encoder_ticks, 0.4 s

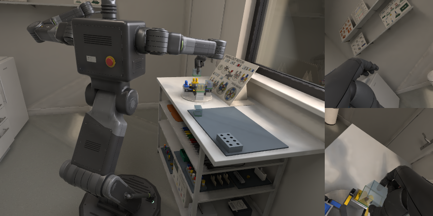R joints 81 41 -85 66 86 -50 -4, 637 -250 998, -1 0 -100, 89 46 -1, 21, tips 16 22 124, 15 71 125, 7 45 63, -10 42 56, -22 42 51. L joints 57 83 -28 132 29 -111 71, 379 502 1272, 33 47 -82, -47 -67 -57, 96, tips 15 12 123, 21 -106 124, 4 -106 125, -13 -107 122, -28 -104 102. Torso joints 376. Base. Camera -824 -607 1367, 84 35 -41, 40 -91 4
2966,2510,1084,2793,3031,1484,2004,21,16,22,124,15,71,125,7,45,63,-10,42,56,-22,42,51,2702,2990,1724,3547,2373,785,2852,96,15,12,123,21,-106,124,4,-106,125,-13,-107,122,-28,-104,102,376,0,0,2048

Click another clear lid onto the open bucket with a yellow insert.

2949,2472,1088,2741,3029,1501,1985,6,18,47,117,19,46,117,7,45,63,-11,42,56,-21,41,52,2701,2992,1724,3547,2374,786,2853,96,15,12,123,21,-106,124,4,-106,125,-13,-107,122,-28,-104,102,376,0,0,2048
